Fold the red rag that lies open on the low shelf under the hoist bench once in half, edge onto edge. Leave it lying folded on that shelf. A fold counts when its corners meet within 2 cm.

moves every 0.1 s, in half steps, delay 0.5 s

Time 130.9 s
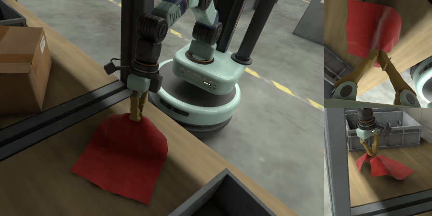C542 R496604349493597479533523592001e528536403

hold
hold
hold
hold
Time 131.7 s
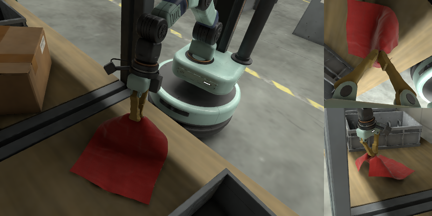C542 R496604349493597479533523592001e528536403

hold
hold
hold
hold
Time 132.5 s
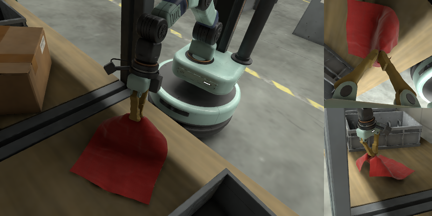C542 R496604349493597479533523592001e528536403

R487506450470502512500
R485514448476500510500
R483524449485500506500
R481540451492500502500
R485552456
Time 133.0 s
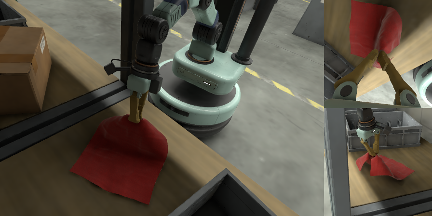C542 R495604346491596474533528590001e528535403

R487562464
R491562473
R494554483
R496538491
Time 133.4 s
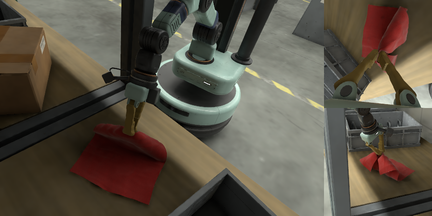C542 R492607336485590459531544584001e527538401

R499520496
R500508500
hold
hold
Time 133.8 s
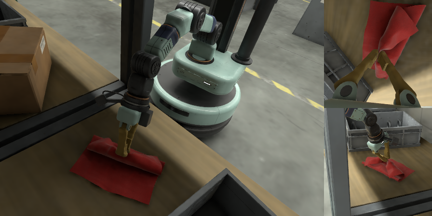C542 R489619329485589458531545584001e524550394

hold
R500498500500500500526
hold
R500500500
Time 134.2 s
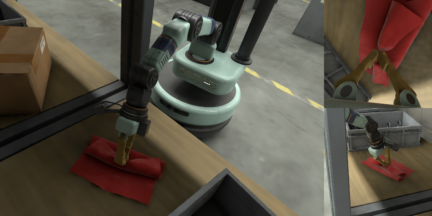C542 R489624327484589457531545584001e524554393

hold
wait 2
R498494492496500501500
R492486477489500505500
R490472476489500505500
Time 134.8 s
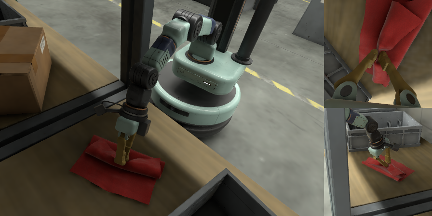C542 R489624327484589457531545584012e523554393

R496456493496500501500
R506450517509500496500
R514460538521500493500
R519474549525500492500
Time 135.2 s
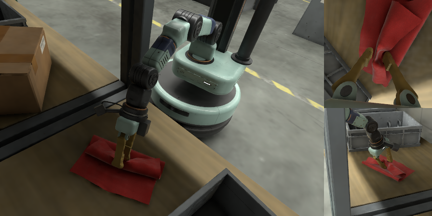C542 R489624327484589457531546583028e523554393

R520486553523500492500
R515496544517500494500
R508500523
hold
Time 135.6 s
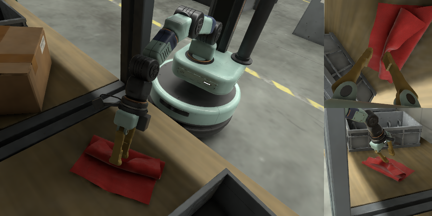C542 R488616325484588455530548582028e524551394

hold
hold
R500500500503486503472
R500500500504470509500
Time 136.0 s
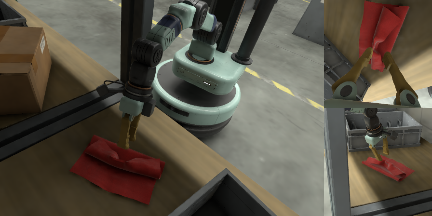C542 R492612335488594468532534588028e525546396

R500500500506454515500
R500500500507440519500
R500500500507434521500
R500500500507432521500
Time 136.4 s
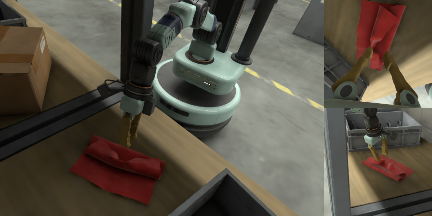C542 R492612336489595469532533589028e525546396

R500500500508432523500
R500500500508432523500
R500500500508432523500
R500500500509436520500
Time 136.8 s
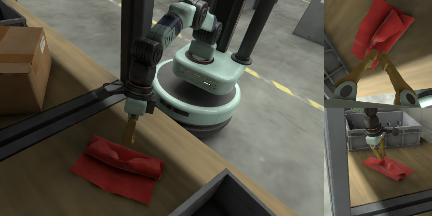C542 R492612336489595469494530595000e525546396

R501506504508450515500
R501512506506464509500
R502516508508472506500
R504518507508472506500
